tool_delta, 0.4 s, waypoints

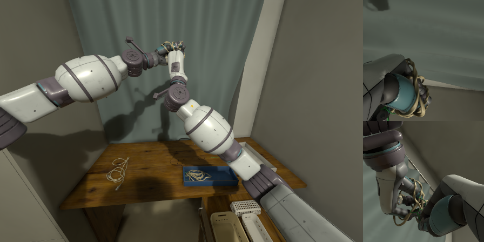R -5 -37 659, 22 -11 97, -11 -99 -9, 0, tips 19 53 153, 26 65 155, 9 56 79. L -9 -114 695, 86 -52 4, -17 -36 -92, 0, tips 16 -57 152, 30 -57 153, 5 -65 156. Base. Head 0 23. Camera 771, 0 39 92, 100 0 0

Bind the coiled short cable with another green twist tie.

R501499499486478490501t506531486i505470485m500500500 L500501500499501499501t507488496i499505498m501508496 B500500500
